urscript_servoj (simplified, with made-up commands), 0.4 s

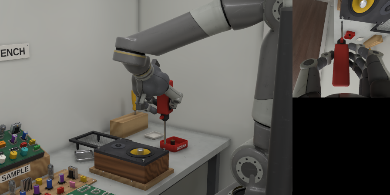R joints -5 -11 19 123 -74 98 -7, 417 -44 1049, 18 -73 -66, 97 23 1, 35, tips 0 -30 174, 30 28 178, 0 29 178, -30 28 177. Torso joints 573. Base. Camera -342 869 1341, 66 -72 -23, -74 -68 1
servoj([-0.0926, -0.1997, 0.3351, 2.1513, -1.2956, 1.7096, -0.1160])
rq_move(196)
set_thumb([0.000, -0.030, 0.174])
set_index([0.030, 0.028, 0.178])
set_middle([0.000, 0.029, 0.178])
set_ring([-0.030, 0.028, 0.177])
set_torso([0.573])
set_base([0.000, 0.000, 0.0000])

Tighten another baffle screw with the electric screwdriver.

servoj([-0.0959, -0.1904, 0.3379, 2.1629, -1.2929, 1.6965, -0.0908])
rq_move(221)
set_thumb([0.000, 0.007, 0.157])
set_index([0.030, 0.008, 0.171])
set_middle([0.000, 0.006, 0.171])
set_ring([-0.030, 0.008, 0.171])
set_base([0.000, 0.000, -0.0005])
